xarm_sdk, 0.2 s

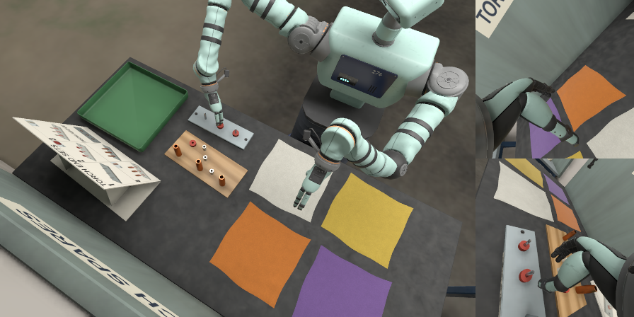R 358 -427 103, 0 0 -100, 73 68 0, 46, tips 13 10 104, 17 69 105, 3 69 105. L 551 -18 267, 0 0 -100, -100 0 0, 81, tips 13 10 103, 18 -89 104, 3 -89 105. Base. Camera 874 -79 1028, -38 -19 -91, -47 88 2
right.set_servo_cartesian([357.5, -426.7, 102.6, -179.9, 0.1, 133.1])
right.set_gripper_position(487)
right.move_thumb(12.7, 10.0, 104.3)
right.move_index(17.5, 69.1, 105.2)
right.move_middle(3.2, 68.5, 104.9)
left.set_servo_cartesian([551.2, -18.4, 267.3, 179.9, 0.1, -90.0])
left.set_gripper_position(850)
left.move_thumb(12.7, 10.3, 103.3)
left.move_index(17.8, -89.0, 104.3)
left.move_middle(3.5, -89.5, 105.3)
base.move(0.0, 0.0, 0.0)

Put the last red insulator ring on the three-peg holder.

right.set_servo_cartesian([387.1, -440.6, 111.4, -179.9, 0.0, 127.0])
right.set_gripper_position(492)
right.move_thumb(12.8, 10.1, 104.3)
right.move_index(17.4, 69.2, 105.1)
right.move_middle(3.3, 68.6, 104.6)
left.set_servo_cartesian([551.4, -18.8, 267.1, 179.9, 0.1, -90.0])
